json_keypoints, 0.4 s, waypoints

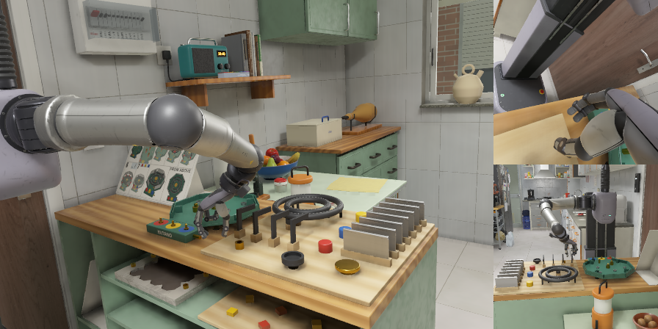R 356 -279 54, 0 0 -100, -51 86 0, 34, tips 12 16 105, 20 62 105, 6 62 105, -9 34 55. Base. Camera -231 -916 390, 74 65 -20, 65 -76 -8
{"arm": {"points": [355.0, -278.9, 173.5, 369.3, -301.7, 53.5, 341.7, -255.7, 53.5], "thumb": [12.0, 16.1, 104.6], "index": [20.5, 62.5, 105.5], "middle": [5.6, 62.2, 105.1], "ring": [-8.5, 34.1, 55.2]}, "base": [0.0, 0.0, 0.000]}

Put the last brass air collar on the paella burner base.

{"arm": {"points": [392.0, -325.4, 171.5, 406.2, -348.6, 51.5, 378.3, -302.2, 51.5], "thumb": [12.2, 15.8, 104.6], "index": [20.4, 62.8, 105.4], "ring": [-8.5, 34.2, 54.9]}, "base": [0.1, 0.1, 0.000]}
